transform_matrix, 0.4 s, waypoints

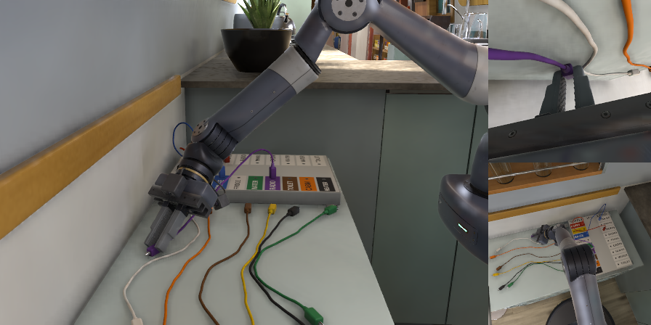R 703 139 18, 37 67 -65, -87 48 0, 13. Base. Camera 514 871 383, 5 -96 -29, -100 -6 0
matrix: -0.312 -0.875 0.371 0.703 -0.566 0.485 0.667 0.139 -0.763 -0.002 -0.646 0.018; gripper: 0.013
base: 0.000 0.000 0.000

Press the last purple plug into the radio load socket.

matrix: -0.260 -0.890 0.375 0.701 -0.597 0.454 0.662 0.132 -0.759 -0.052 -0.649 0.067; gripper: 0.000
